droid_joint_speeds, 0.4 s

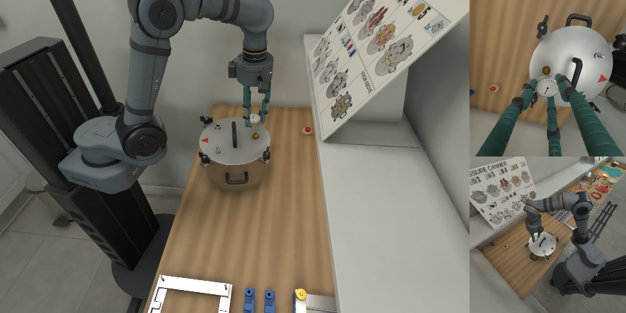R joints 2 -51 16 97 -23 80 -138, 437 249 206, -1 0 -100, -27 -96 1, 48. Torso joints 714. Base. Camera 626 -389 712, -26 65 -72, 94 34 -4

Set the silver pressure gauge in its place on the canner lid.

[0.09, 0.01, 0.03, 0.08, 0.05, -0.16, -0.04, 0.71, 0.000, 0.000, 0.000, 0.000]
